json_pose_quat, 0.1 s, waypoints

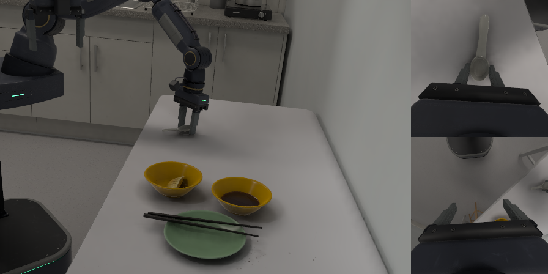R 440 72 1049, 0 0 -100, 0 100 0, 110. L 492 470 768, 0 -10 -100, -100 -5 0, 43. Camera 1522 -414 1308, -67 63 -38, 65 75 9
{"right": {"position": [0.440, 0.072, 1.049], "rotation": [0.001, 0.000, -1.000, 0.001], "gripper": 0.110}, "left": {"position": [0.492, 0.470, 0.768], "rotation": [0.033, 0.725, -0.687, 0.034], "gripper": 0.043}}

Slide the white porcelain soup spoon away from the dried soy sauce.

{"right": {"rotation": [0.001, 0.000, -1.000, 0.000]}, "left": {"position": [0.491, 0.470, 0.766], "rotation": [0.034, 0.728, -0.684, 0.034], "gripper": 0.060}}
